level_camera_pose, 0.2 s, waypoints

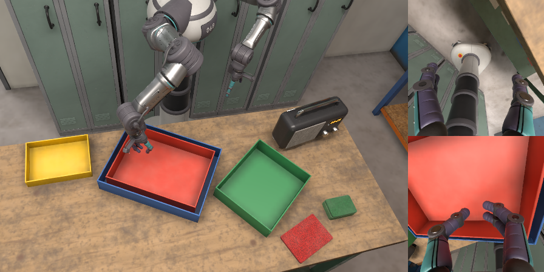R -81 965 583, 19 98 -2, -91 18 38, 15, tips 0 -13 96, 8 13 97, -8 13 97. L 235 1010 920, 0 100 0, -51 0 -86, 83, tips 0 50 96, 8 -49 97, -8 -49 97. Camera 1926, 10 82 56, 99 -12 0
R480741396519598498409518538015t500500500i500500500m500500500 L559752480500600500449500414083t500500500i500500500m500500500

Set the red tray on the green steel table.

R468742399513599498407513534015i500501500
